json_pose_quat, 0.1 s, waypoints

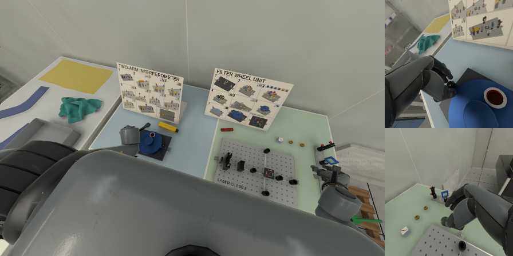R 378 -492 162, 63 11 -77, 16 -99 0, 29, tips 17 24 124, 26 69 125, 6 70 124, -13 41 67. L 309 430 57, 1 0 -100, -36 -93 0, 25, tips 17 -26 123, 25 -68 124, 6 -68 125, -13 -40 67. Base. Head 17 62. Camera 111 19 749, 45 14 -88, 29 -96 0
{"right": {"position": [0.378, -0.492, 0.162], "rotation": [0.029, -0.937, -0.076, -0.339], "gripper": 0.029, "thumb": [0.017, 0.024, 0.124], "index": [0.026, 0.069, 0.125], "middle": [0.006, 0.070, 0.124], "ring": [-0.013, 0.041, 0.067]}, "left": {"position": [0.309, 0.430, 0.057], "rotation": [0.000, 0.983, -0.181, 0.006], "gripper": 0.025, "thumb": [0.017, -0.026, 0.123], "index": [0.025, -0.068, 0.124], "middle": [0.006, -0.068, 0.125], "ring": [-0.013, -0.040, 0.067]}, "base": [0.000, 0.000, 0.000], "head": [0.295, 1.084]}

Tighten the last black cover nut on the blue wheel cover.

{"right": {"position": [0.377, -0.492, 0.162], "rotation": [0.027, -0.937, -0.079, -0.339], "thumb": [0.017, 0.023, 0.123], "index": [0.025, 0.069, 0.124], "middle": [0.006, 0.071, 0.124], "ring": [-0.013, 0.041, 0.066]}, "left": {"position": [0.310, 0.428, 0.057], "rotation": [-0.002, 0.990, -0.140, 0.002], "index": [0.025, -0.067, 0.125]}, "head": [0.305, 1.081]}
